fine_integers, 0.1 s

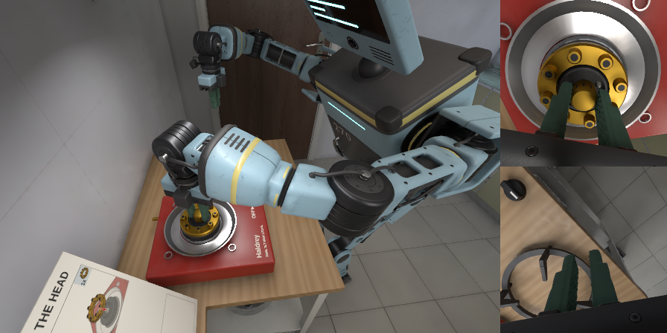R 492 -330 1019, -1 -1 -100, -66 -75 1, 14. L 642 112 962, 0 0 -100, -80 60 0, 26. Base. Camera 627 473 1415, -24 -71 -67, -94 33 -2
49210,-32965,101879,29279,-11107,-42,1413,64190,11222,96244,14074,-28025,27,2599,0,0,0

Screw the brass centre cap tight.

49207,-33001,101836,29281,-11111,-48,1413,64182,11126,96252,10242,-29644,9,1925,-18,-13,-2
